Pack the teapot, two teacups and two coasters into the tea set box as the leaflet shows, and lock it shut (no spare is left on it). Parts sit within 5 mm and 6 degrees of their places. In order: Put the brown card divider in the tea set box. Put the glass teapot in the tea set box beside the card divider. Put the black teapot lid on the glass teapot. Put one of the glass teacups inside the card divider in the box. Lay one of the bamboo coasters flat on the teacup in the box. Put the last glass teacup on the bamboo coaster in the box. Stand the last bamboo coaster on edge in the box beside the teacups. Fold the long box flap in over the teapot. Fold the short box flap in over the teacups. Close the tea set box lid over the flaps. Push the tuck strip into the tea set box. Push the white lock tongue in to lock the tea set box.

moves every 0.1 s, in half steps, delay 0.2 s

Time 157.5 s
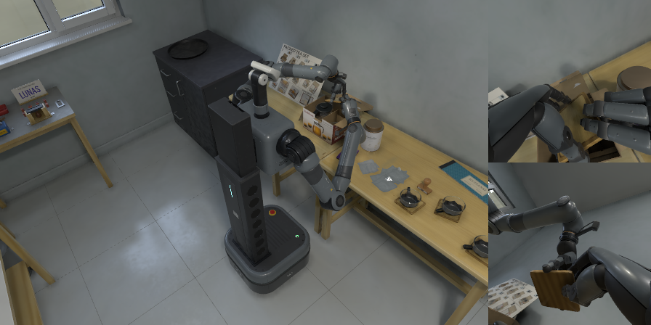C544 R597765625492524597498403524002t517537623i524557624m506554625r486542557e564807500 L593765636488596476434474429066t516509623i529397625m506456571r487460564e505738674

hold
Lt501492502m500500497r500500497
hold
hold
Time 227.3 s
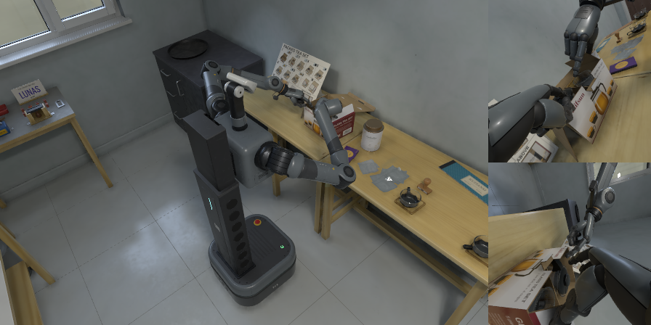C544 R580783631543576549436487576072t517487622i529606623m506544575r487540567e574778508 L548792661526597498404526506000t535423595i530390621m506460565r487463559e430724662

R496520512
R499510503498502501500t501502501
hold
hold
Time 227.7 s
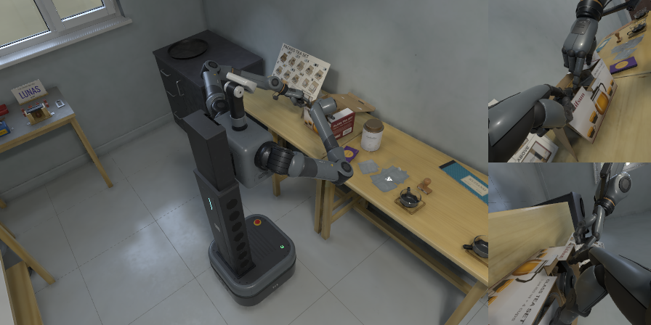C544 R578789637546578542440493580072t516486621i529606623m506544575r487540567e573779514 L548792661526597498404526506000t535423595i530390621m506460565r487463559e430723662

R500496504503504501500t502502501 L500498500500500504500
R499492509504508500500 L498494501501498508500
R501482504507508502500 L498490501501492515500
R506474493509506501500 L499486503499490522500
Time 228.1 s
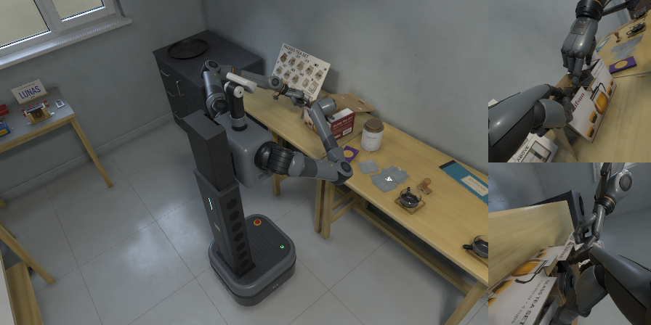C544 R578788637547578541442492581072t517487622i529606623m506544575r487540567e572779515 L548792660524597498403524505000t535423595i530390621m506460565r487463559e430723662

R510470475511500500500 L500480504501488525500
R514472458513492501500 L499480503502486527500
R517482449513488501500 L499482503502486527500
R520498444513486501500 L499486503501488525500
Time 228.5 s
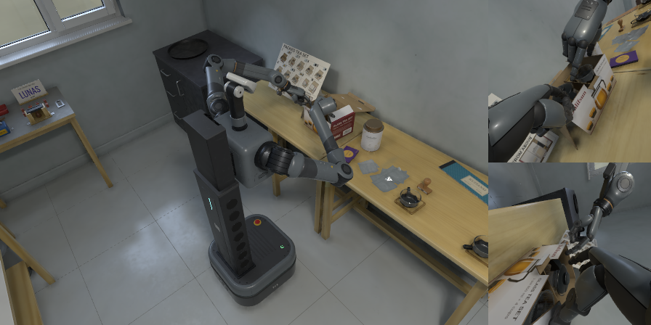C544 R579783634547575545443487581070t517488622i529606623m506544575r487540567e572780513 L547789661509600499400509498000t535423595i530390621m506460565r487463559e435715660

R521512447513488501500 L500496500499488522500e541462483
R519524453513488501500t500499500 L500504500500490517500e542452476
R514536457517482505500 L498510501500492513500e540458477
R507542461519480506500 L498516501500492511500e534472481
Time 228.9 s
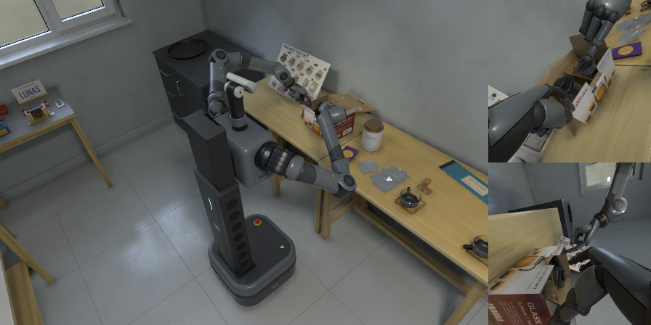C544 R583782624543571556437479575070t518488622i529606623m506544575r487540567e572780497 L547787661493600499401493490000t535423595i530390621m506460565r487463559e443707657

R493542469517480506500t499500500 L499522498499492509500e532480484
R478538474515482505500t499500500 L499520498498494507500e529484487
R469530473512484504500 L500512500e518488491
R465524468512484504500 Le508496497
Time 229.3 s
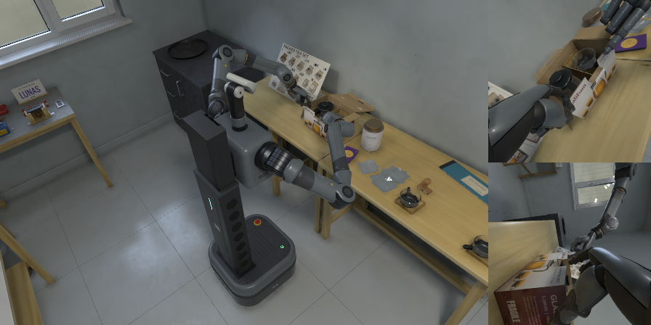C544 R583791616530564571428466561071t517487622i529606623m506544575r487540567e568782484 L546791661484599497403484483000t535423595i530390621m506460565r487463559e451700653

R463516458508480504500
R466508449503478501500
R469502445500478500500
R472500448500480500500
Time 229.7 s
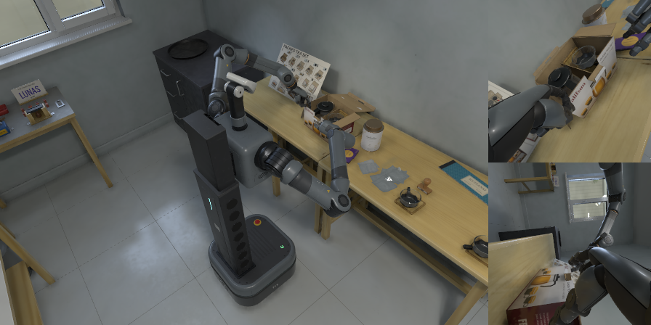C544 R575796608519559579422460548071t517487622i529606623m506544575r487540567e563786477 L546792661483599497403483482000t535423595i530390621m506460565r487463559e453698652

R481500460500486500500
R489500476498490501500e497494486
R494500489498494501500
hold
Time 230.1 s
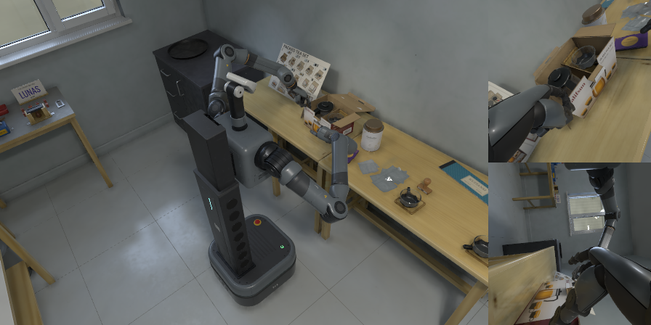C544 R569796598509558581417460538071t517487622i529606623m506544575r487540567e558787470 L546792661483599497403483483000t535423595i530390621m506460565r487463559e453698652

hold
hold
L497498499
L494500496
L491500493
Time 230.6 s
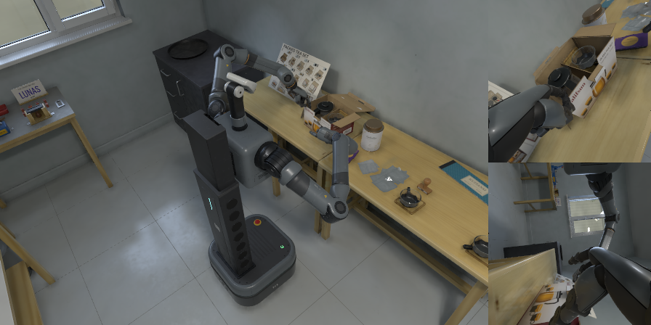C544 R569796597508559581416460537071t517487622i529606623m506544575r487540567e558786469 L546792661483599497403483483000t535423595i530390621m506460565r487463559e453699652

R500500500 L491500493
L492500495
L492500495
L491500493498502501500
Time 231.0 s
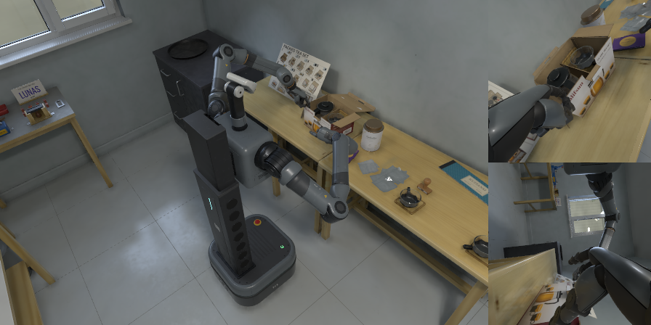C544 R569796597508559580416460537071t517487622i529606623m506544575r487540567e558786469 L545792659483599497403483483000t535423595i530390621m506460565r487463559e452698651

L491500493i500502501
L493500494
Li500503501
hold
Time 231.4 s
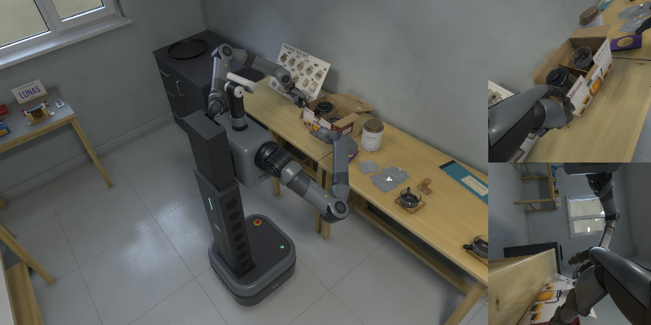C544 R569796598508559580416460537071t517487622i529606623m506544575r487540567e558786469 L543792658483599496403483483000t535423595i530388620m506460565r487463559e451698651

Li500503501
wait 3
Li500503501 B497500500
B494500499
B491500498
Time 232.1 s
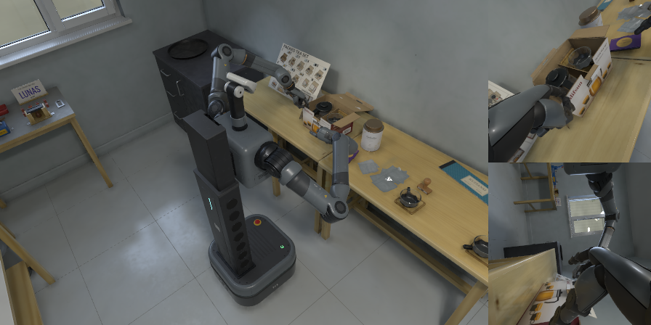C544 R569796598508559580416460537071t517487622i529606623m506544575r487540567e558786469 L543792658483599496403483483000t535423595i530390620m506460565r487463559e450697651

B488500498
B486500498
B486500498
B486500498
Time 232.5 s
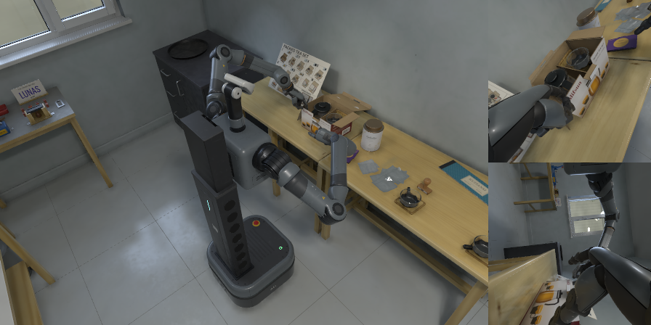C544 R566796595508559580416460537071t517487622i529606623m506544575r487540567e555786467 L541792656483598496403483484000t535423595i529390621m506460565r487463559e448697649

B487500498
B489500498
Li500501501 B491500498
B494500499
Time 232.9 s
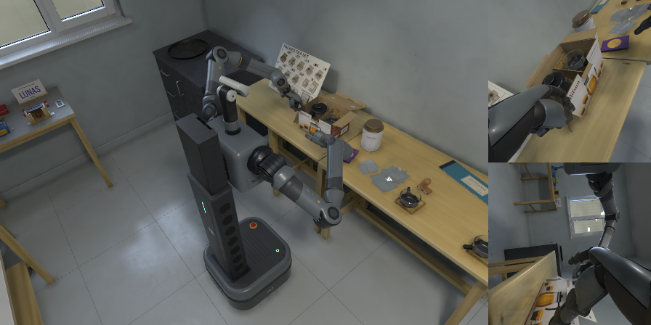C544 R562796591508559580416460538071t517487622i529606623m506544575r487540567e550786463 L536792651483598496403483484000t535423595i529391621m506460565r487463559e444697646

B497500500
hold
Li500501500
hold
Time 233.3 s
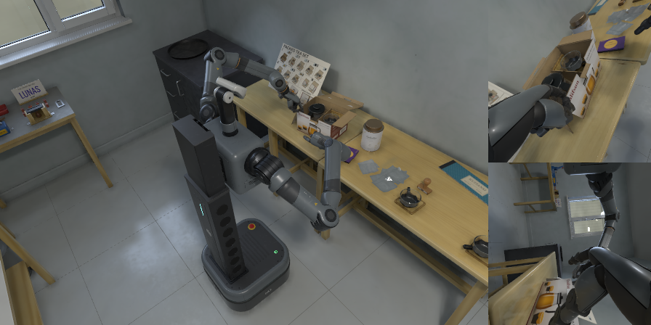C544 R560796589509559580416460538071t517487622i529606623m506544575r487540567e548786461 L534792649483599496403483484000t535423595i530390621m506460565r487463559e442697644

Li500501500
hold
hold
L504488505
L507474508500504500500
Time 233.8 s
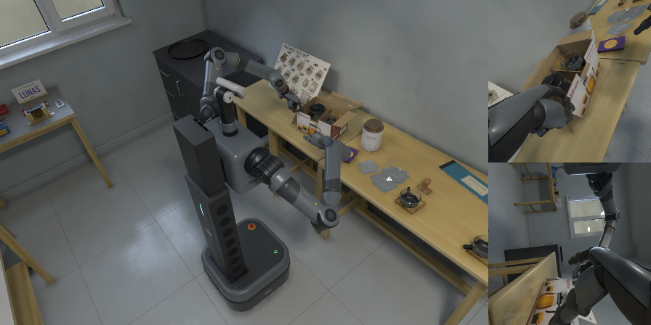C544 R560796589509559580416460538071t517487622i529606623m506544575r487540567e548786461 L534792650483599496403483485000t535423595i530390621m506460565r487463559e442697644

L505460509500508496500e479508508
L501458508501510491500i500499500e462516514
L495472504499508481500e443530519
L489492498497506469500e427544523
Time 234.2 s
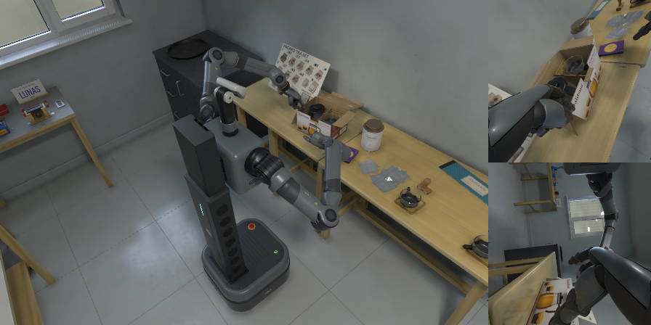C544 R560796589509559580416460538071t517487622i529606623m506544575r487540567e548786461 L536786651485599497402485488000t535423595i529391621m506460565r487463559e440698645

L483508494496504461500
L480514492495502457500
L482516492494502462500
L486514490496502465500
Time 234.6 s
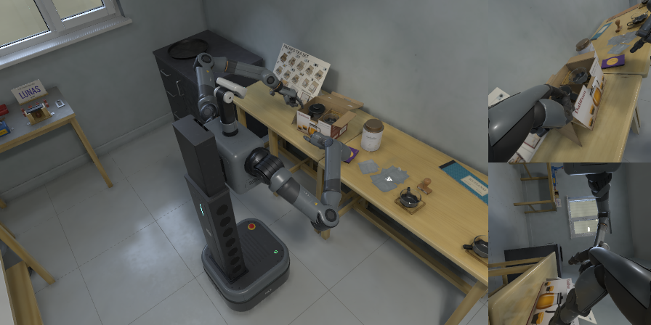C544 R560796589509559580416460538071t517487622i529606623m506544575r487540567e548786461 L534784651509600496401508492000t535423595i530390621m506460565r487463559e425706649

L488514492495500470500
L492510495496500478500
L495506498497500486500
L497504499498500490500
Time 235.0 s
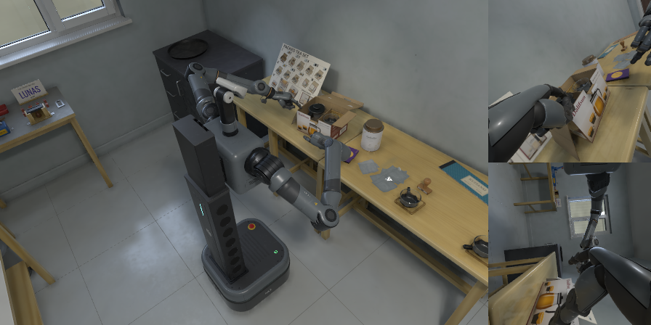C544 R560796589509559580416460538071t517487622i529606623m506544575r487540567e548786461 L531787650532594493405532492000t535423595i530390621m506460565r487463559e412718650

L499504498499500492500
L498504494498502490500
L497504497498500490500
L493506498499500492500
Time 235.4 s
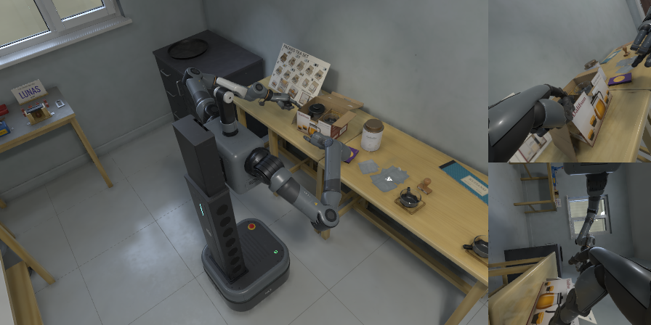C544 R560796589509559580416460538071t517487622i529606623m506544575r487540567e548786461 L531788649539592493408539492000t535423595i530390621m506460565r487463559e407725650

L498504494501500491500
L499506492499502492500
L497504499498500490500
L497506497500498487500
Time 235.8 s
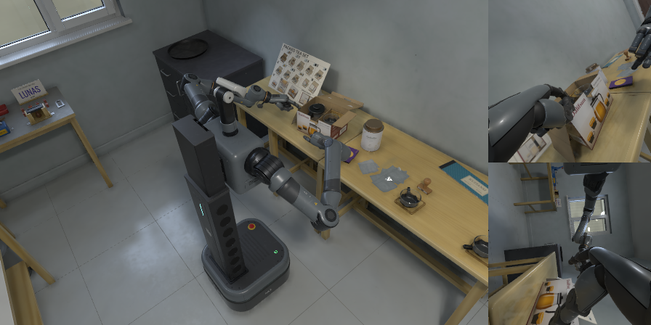C544 R560796589509559580416460538071t517487622i529606623m506544575r487540567e548786461 L530789648545589492411544492000t535423595i530390621m506460565r487463559e403732650

L492512496500496483500
L490514495499496479500
L486516497499492479500
L485522493501484480500
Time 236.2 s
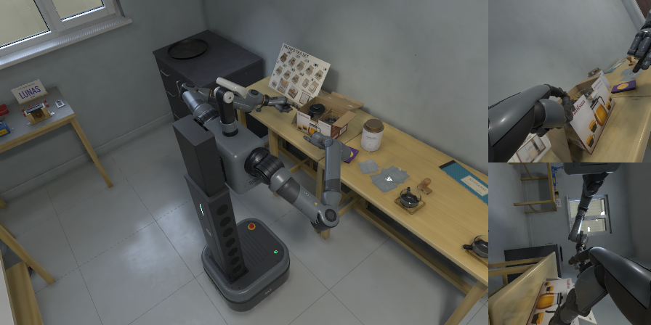C544 R560796589509559580416460538071t517487622i529606623m506544575r487540567e548786461 L530790648552585492415552492000t535423595i530390621m506460565r487463559e397745649

R504500505 L485530488504476482500
R515500518500498500500 L486534486507468489500e474602441
R526500531500496500500 L486536486509462495500e485586444
R534500539500494500500 L488540485509458501500
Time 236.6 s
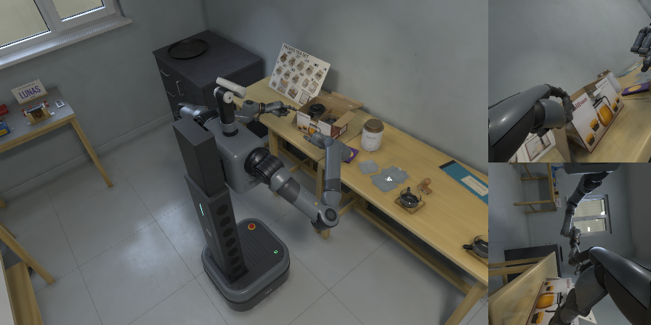C544 R560796589509559580416460538071t517487622i529606623m506544575r487540567e548786461 L527795647565576500425564483000t535423595i530390621m506460565r487463559e389768640

R537500542500494500500 L490540485510458503500
R535500542499496498500 L490540485510458503500
R535498542499496498500 L491542486509458501500
R534498541499494498500 L497548492508466499500e528566449
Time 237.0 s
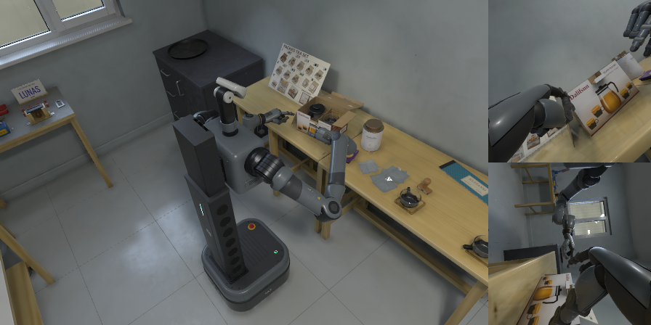C544 R567796597505559581415460535071t517487622i529606623m506544575r487540567e553787472 L523803645562575524433566466000t535423595i530390621m506460565r487463559e388784629

R530500536500496500500 L506552500508476497500e529552457
R517500522 L515554505509486495500e526538467
R504500505 L517552506508492493500e521526477
L512538504504496494500
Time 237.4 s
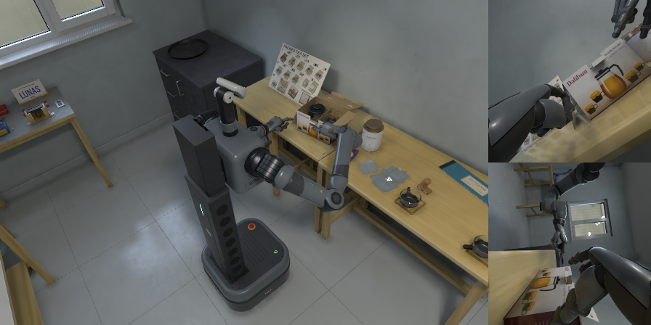C544 R574796606502559581414461531071t517487622i529606623m506544575r487540567e557787483 L523815645553572545445569453000t535423595i530390621m506460565r487463559e394799617

L508524504503498497500
L503510503
hold
hold
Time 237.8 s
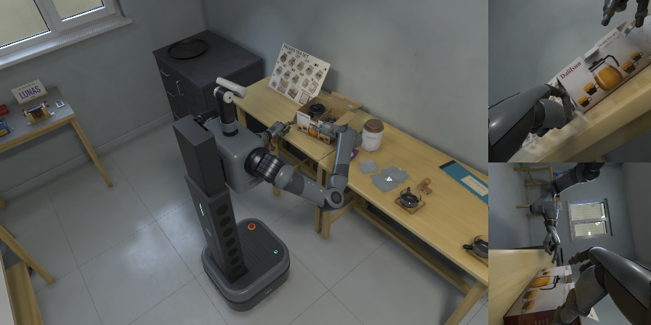C544 R574796606503559581414461532071t517487622i529606623m506544575r487540567e557786484 L525822646554568549449573455000t535423595i530390621m506460565r487463559e398803614

hold
hold
R510500511 L507506512
R521502522 L515510524
R526504529 L521510528499502498500
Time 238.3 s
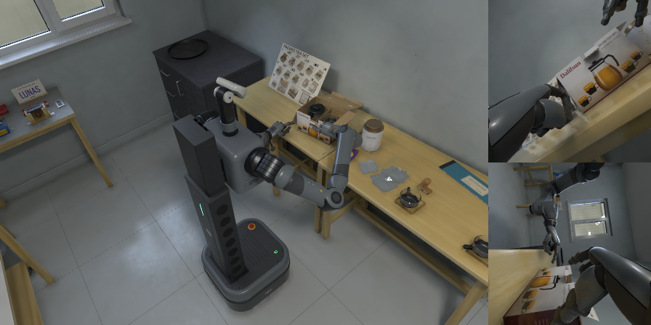C544 R574796606503559581414461532071t517487622i529606623m506544575r487540567e557786484 L525822646554568549449573454000t535423595i530390621m506460565r487463559e398803614

R527504526 L523508528
R524502523 L522502530
R520500518 L516494537498502501500
R511500513 L497476548499508503500
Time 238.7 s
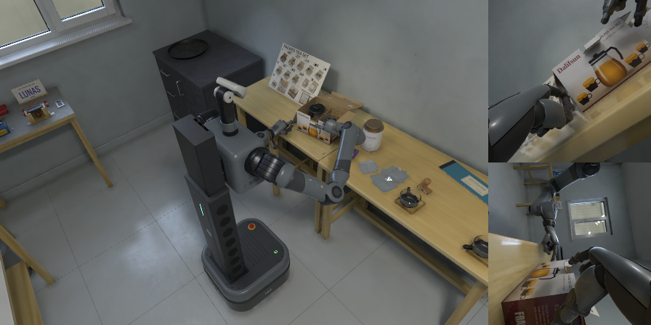C544 R580796612503559581414461532071t517487622i529606623m506544575r487540567e558786491 L530824652555568549449573455000t535423595i530390621m506460565r487463559e401804616

L475458554499514503500e464450547
L464440552497518503500
L465430543496520506500
L474420529495522508500e460398564
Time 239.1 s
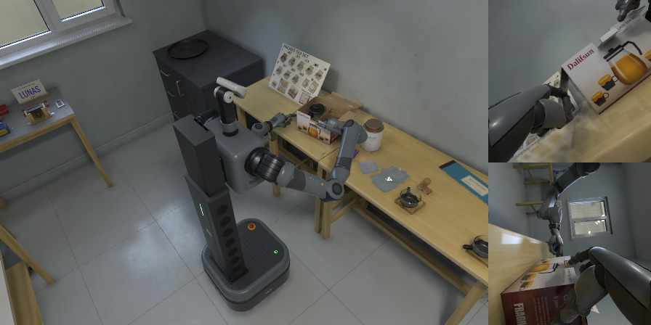C544 R582797614503559581414461532071t517487622i529606623m506544575r487540567e559785495 L528818663557569544445572458000t535423595i530390621m506460565r487463559e400799623

R502498499497502499500 L487414516493520511500e474374574
R503486501495506498500e508484488 L504414499491520516500
R503472501492512495500 L517418483491520521500i500499499
R504458505486518490500 L533430469489522523500
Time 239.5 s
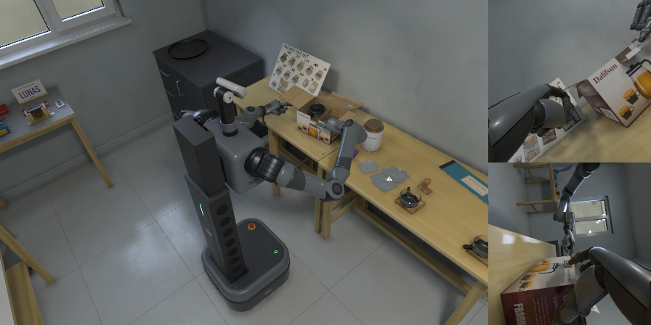C544 R582796615504560580414462533071t517487622i529606623m506544575r487540567e559785495 L524800667558575531434566464000t535423595i529390621m506460565r487463559e391777636

R500452513481520488500 L544446462489524528500i500499499e550382543
R492452524481520488500e515470499 L545470466490526531500e557424534
R482458532483520489500e522456513 L545494471490528531500e562460528
R472466538486516492500e520456520 L537514478492528531500
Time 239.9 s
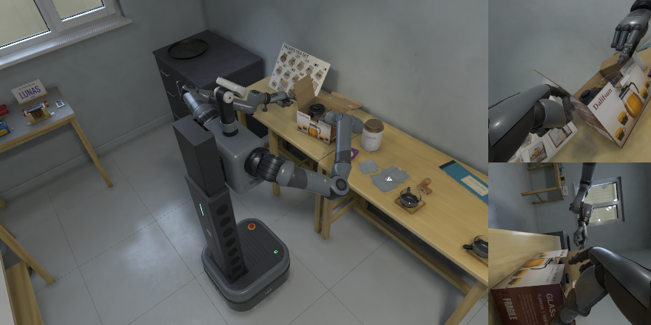C544 R583787616519568571417473548071t517487622i529606623m506544575r487540567e563778492 L531787660547587516417550473000t535423595i529390620m506460565r487463559e398748649

R468474542490512495500e514466531 L527524488495526527500
R465490545490512497500 L515522494497518520500
R468504546488512496500 L508514497498510511500
R470518545488512496500 L502508499500506506500i500501501
